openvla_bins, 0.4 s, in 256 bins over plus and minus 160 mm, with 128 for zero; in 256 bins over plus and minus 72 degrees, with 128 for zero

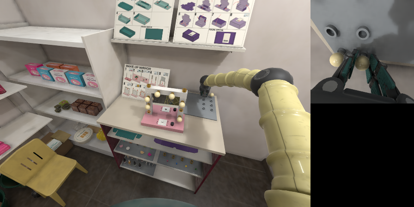R 458 -93 1122, 32 34 89, -83 -35 43, 32. Base. Camera 677, 0 -78 -63

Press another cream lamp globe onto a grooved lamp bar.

127 114 115 128 128 129 0 128 128 128
